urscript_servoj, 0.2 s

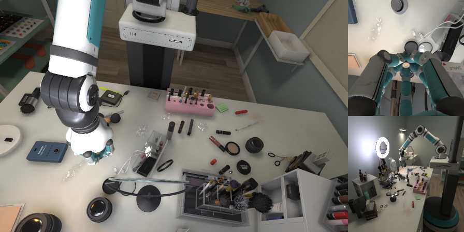R joints 5 41 92 -3 44 -48, 650 -60 182, 3 -4 -100, 72 70 0, 9, tips 0 -13 146, 12 -4 147, 7 10 147, -7 10 147, -12 -4 147. Torso joints 720. Base. Camera 836 111 661, -60 8 -80, -6 99 14
servoj([0.0902, 0.7210, 1.6142, -0.0449, 0.7674, -0.8326])
rq_move(240)
set_thumb([0.000, -0.013, 0.146])
set_index([0.012, -0.004, 0.147])
set_middle([0.007, 0.010, 0.147])
set_ring([-0.007, 0.010, 0.147])
set_little([-0.012, -0.004, 0.147])
set_torso([0.720])
set_base([0.000, 0.000, 0.0000])

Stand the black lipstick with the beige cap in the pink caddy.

servoj([0.0008, 0.5978, 1.7879, -0.0811, 0.7031, -0.9067])
rq_move(255)
set_thumb([0.000, -0.003, 0.140])
set_index([-0.003, 0.000, 0.138])
set_middle([-0.002, -0.003, 0.137])
set_ring([0.001, -0.003, 0.138])
set_little([0.003, 0.002, 0.137])
